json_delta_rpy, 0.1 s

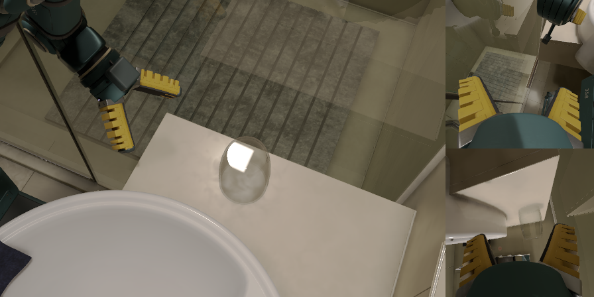R 326 -374 98, -14 -78 -62, 98 -17 0, 81. L 372 -36 195, 35 -68 -65, -93 -23 -27, 87. Camera -1 -619 778, 43 17 -89, 40 -92 2

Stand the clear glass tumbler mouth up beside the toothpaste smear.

{"right": {"position": {"x": 0.1, "y": 0.0, "z": -0.9}}, "left": {"position": {"x": -0.1, "y": -0.3, "z": -1.3}}}
